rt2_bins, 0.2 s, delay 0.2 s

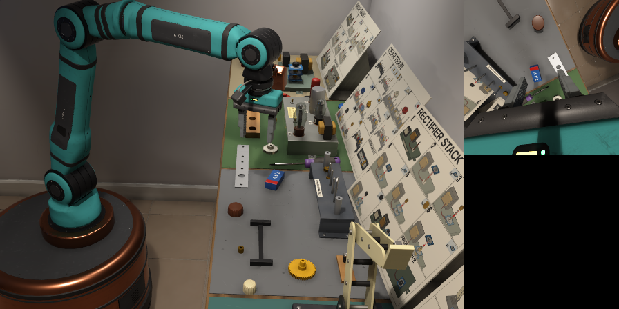R 522 -538 1017, 1 0 -100, -74 67 0, 62. Camera 67 -1564 1626, 30 80 -51, 94 -35 1

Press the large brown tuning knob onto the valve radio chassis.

0 112 115 98 128 128 128 112
